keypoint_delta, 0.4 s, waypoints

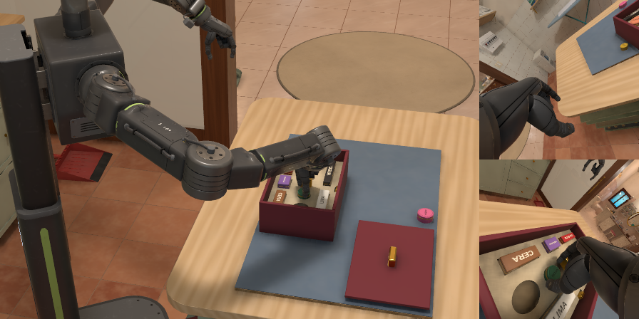R 132 1094 1563, 0 100 0, -19 0 98, 22, tips 12 15 105, 12 63 105, 5 37 59, -9 34 53, -18 33 47. L -68 968 2038, 0 100 0, -99 0 -12, 32, tips 13 -8 104, 12 -70 106, 5 -37 62, -9 -34 55, -18 -33 50. Base. Camera 1180, -1 54 84, 100 2 0

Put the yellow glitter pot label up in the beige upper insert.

R500410500498500504500500495t500501500i500500500m500500503r500500501l500500502 L500500500505500501496500500t500501500i500500500m500500500r500500499l500500500 B500500500
